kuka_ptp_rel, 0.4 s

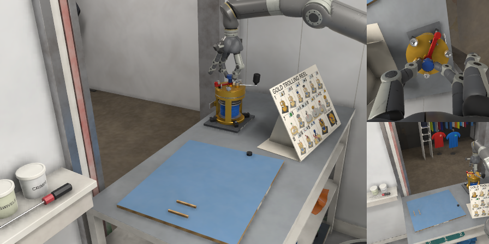R joints -1 64 -26 39 -6 97 -25, 808 -91 1040, 0 0 -100, 95 -32 0, 25, tips 0 -25 176, 30 102 174, 0 23 178, -30 96 176. Torso joints 818. Base. Camera 98 1320 1522, 52 -75 -41, -83 -56 -4

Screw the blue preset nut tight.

PTP_REL {A1 -2.25, A2 1.07, A3 -7.29, A4 0.12, A5 6.02, A6 1.23, A7 41.75}
GRIP(10.3)
